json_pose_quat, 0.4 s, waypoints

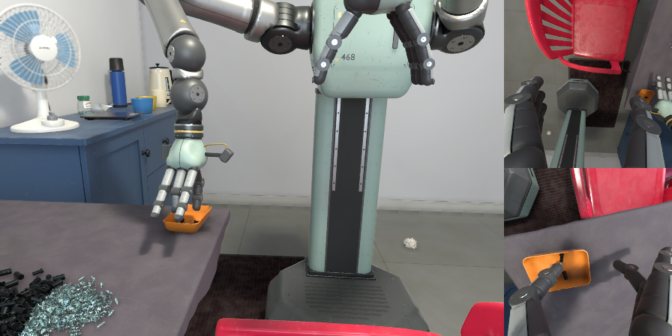R 458 -413 57, 15 -1 -99, 98 -11 15, 78, tips 0 -49 145, 23 102 130, 0 47 146, -23 101 130. L 579 -89 331, 0 0 -100, 0 -100 0, 126, tips 0 76 145, 23 -74 147, 0 -74 147, -23 -74 147. Camera 1146 -211 334, -96 -9 -26, -10 100 0
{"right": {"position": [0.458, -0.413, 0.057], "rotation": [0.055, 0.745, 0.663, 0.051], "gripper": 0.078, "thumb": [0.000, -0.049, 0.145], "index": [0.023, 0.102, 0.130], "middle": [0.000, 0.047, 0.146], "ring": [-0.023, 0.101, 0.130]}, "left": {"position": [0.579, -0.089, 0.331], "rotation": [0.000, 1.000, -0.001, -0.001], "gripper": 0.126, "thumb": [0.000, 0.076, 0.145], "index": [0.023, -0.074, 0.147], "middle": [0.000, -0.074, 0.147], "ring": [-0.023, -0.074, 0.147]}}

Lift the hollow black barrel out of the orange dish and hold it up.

{"right": {"position": [0.436, -0.428, 0.062], "rotation": [0.051, 0.744, 0.665, 0.049], "gripper": 0.053, "thumb": [0.000, -0.040, 0.137], "index": [0.023, 0.103, 0.129], "middle": [0.000, 0.029, 0.130], "ring": [-0.023, 0.103, 0.129]}, "left": {"position": [0.579, -0.089, 0.330], "rotation": [0.000, 1.000, -0.001, 0.000]}}
